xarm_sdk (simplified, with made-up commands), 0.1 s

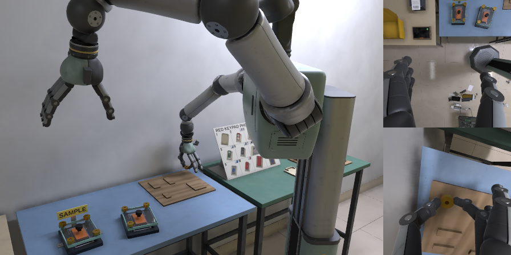R 333 -715 834, -1 -1 -100, -78 62 0, 21, tips 0 -21 145, 23 87 141, 0 19 146, -23 83 143. L 592 256 1387, 20 -17 -97, -87 -49 -9, 126, tips 0 76 145, 23 -74 147, 0 -74 147, -23 -74 147. Base. Camera 337 1012 1588, -2 -96 -29, -100 1 1
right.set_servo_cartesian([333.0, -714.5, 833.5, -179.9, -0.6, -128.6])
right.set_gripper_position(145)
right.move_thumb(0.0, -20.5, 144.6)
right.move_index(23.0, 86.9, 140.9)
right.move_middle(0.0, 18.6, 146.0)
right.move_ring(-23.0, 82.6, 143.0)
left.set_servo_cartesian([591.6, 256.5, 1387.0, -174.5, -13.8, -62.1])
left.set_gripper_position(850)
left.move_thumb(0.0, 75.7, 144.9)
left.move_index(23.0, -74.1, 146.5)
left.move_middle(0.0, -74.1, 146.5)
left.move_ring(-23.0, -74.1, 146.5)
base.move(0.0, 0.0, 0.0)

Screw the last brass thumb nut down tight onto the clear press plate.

right.set_servo_cartesian([335.5, -702.3, 868.1, -180.0, -0.6, -122.6])
right.set_gripper_position(45)
right.move_thumb(0.0, -12.9, 141.5)
right.move_index(23.0, 81.9, 143.8)
right.move_middle(0.0, 6.9, 142.0)
right.move_ring(-23.0, 78.6, 145.0)
left.set_servo_cartesian([591.3, 256.9, 1387.1, -174.6, -13.8, -62.1])
